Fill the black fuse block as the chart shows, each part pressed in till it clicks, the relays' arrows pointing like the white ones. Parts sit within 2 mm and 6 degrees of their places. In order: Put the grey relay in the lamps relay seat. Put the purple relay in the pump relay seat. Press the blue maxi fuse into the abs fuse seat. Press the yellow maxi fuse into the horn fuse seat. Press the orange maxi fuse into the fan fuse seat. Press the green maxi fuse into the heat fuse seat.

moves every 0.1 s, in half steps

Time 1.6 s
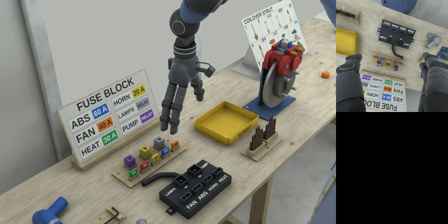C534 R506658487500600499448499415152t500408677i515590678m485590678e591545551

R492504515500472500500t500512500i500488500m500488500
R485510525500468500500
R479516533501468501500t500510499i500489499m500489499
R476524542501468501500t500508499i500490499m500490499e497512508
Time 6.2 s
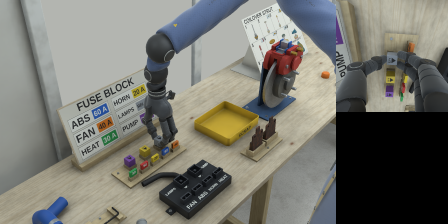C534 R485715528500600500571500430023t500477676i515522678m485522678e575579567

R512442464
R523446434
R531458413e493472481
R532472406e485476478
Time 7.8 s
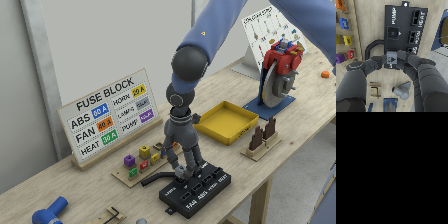C534 R503703474500600500571500430023t500477676i515522678m485522678e561568551

hold
hold
R497500497496502496500t500512496i500490497m500490497
R497504497493506493500t500514495m500489496
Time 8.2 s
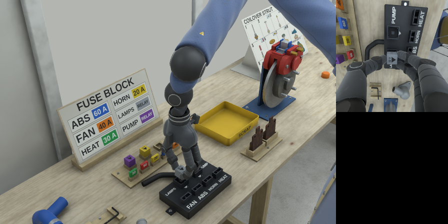C534 R502703474502600498570497429023t500477676i515522678m485522678e561569552

R499510499i500489497m500488496
R500516497t500517494i500487496m500486495
R500516497t500524490i500481493m500480493
R500514497t500525489i500480492m500480492
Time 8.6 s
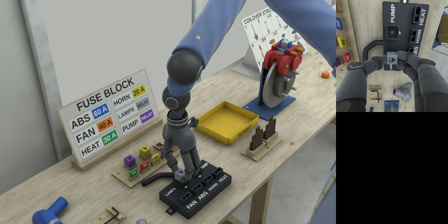C534 R502706474503600497569496428022t500477676i515521678m485522678e559572553

R500516497t500527488i500479492m500478492e492510500
R501522499t500530486i500476491m500475490
R501526499t500533483i500473489m500472488
R501532499t500534482i500472488m500471488
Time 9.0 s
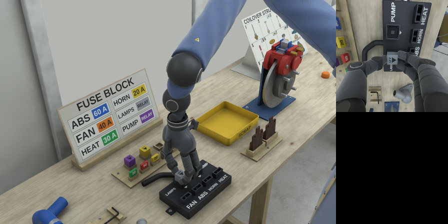C534 R502708474503600497569496428020t500478675i515521677m485522677e558573553

R501530499
hold
hold
R503508497t500526488i500478492m500478492
R503496497t500509497i500492498m500492498
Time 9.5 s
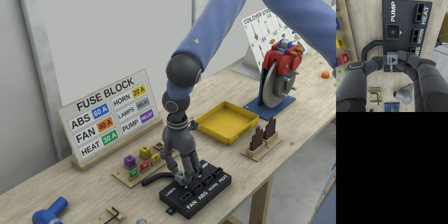C534 R502709474503600497569496428020t500479675i515521677m485522677e558574553

R503492497t500499500i500501500m500501500
R503486497t500498500i500502500m500502500
R501462499t500498500i500502500m500502500
R496442501t500499499e523464495
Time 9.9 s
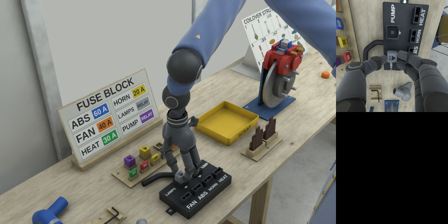C534 R502704474503600497569496428026t500476675i515524677m485524678e560572553

R463456522i500502500m500502500e513474493
R428484543501498501500t500498501i500503500m500503500e497496494
R411504557t500497501
R409510558t500497502
